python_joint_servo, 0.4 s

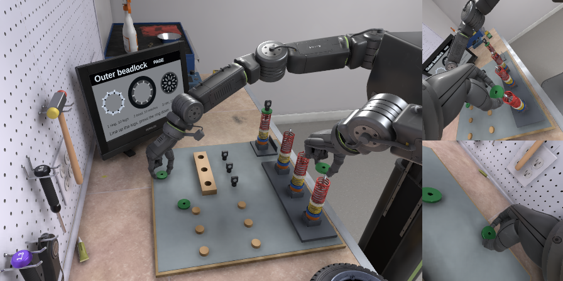R joints 84 14 -110 41 104 -32 6, 722 -95 26, 0 9 -100, 93 36 3, 16, tips 12 19 104, 13 57 105, 5 36 55, -8 33 51, -18 33 46. L joints 120 63 -116 127 121 -49 -25, 381 130 196, -7 -4 -100, -19 98 -3, 16, tips 13 -19 104, 13 -57 105, 5 -38 53, -9 -36 47, -18 -35 43. Torso joints 767. Base. Camera 717 581 601, -16 -81 -57, -98 18 3
right.servo_j([1.467, 0.239, -1.925, 0.717, 1.817, -0.565, 0.108])
right.gripper.move(0.016)
right.move_thumb(0.012, 0.019, 0.104)
right.move_index(0.013, 0.057, 0.105)
right.move_middle(0.005, 0.036, 0.055)
right.move_ring(-0.008, 0.033, 0.051)
right.move_little(-0.018, 0.033, 0.046)
left.servo_j([2.097, 1.104, -2.019, 2.224, 2.112, -0.852, -0.442])
left.gripper.move(0.016)
left.move_thumb(0.013, -0.019, 0.104)
left.move_index(0.013, -0.057, 0.105)
left.move_middle(0.005, -0.038, 0.053)
left.move_ring(-0.009, -0.036, 0.047)
left.move_little(-0.018, -0.035, 0.043)
torso.move(0.767)
base.move(0.000, 0.000, 0.000)

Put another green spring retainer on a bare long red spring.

right.servo_j([1.466, 0.239, -1.926, 0.717, 1.816, -0.563, 0.109])
right.gripper.move(0.001)
right.move_thumb(0.013, 0.032, 0.101)
right.move_index(0.015, 0.044, 0.101)
right.move_middle(0.005, 0.037, 0.054)
right.move_ring(-0.008, 0.034, 0.049)
right.move_little(-0.018, 0.034, 0.044)
left.servo_j([2.095, 1.126, -2.023, 2.259, 2.101, -0.853, -0.432])
left.gripper.move(0.001)
left.move_thumb(0.014, -0.032, 0.101)
left.move_index(0.015, -0.045, 0.102)
left.move_little(-0.018, -0.034, 0.044)
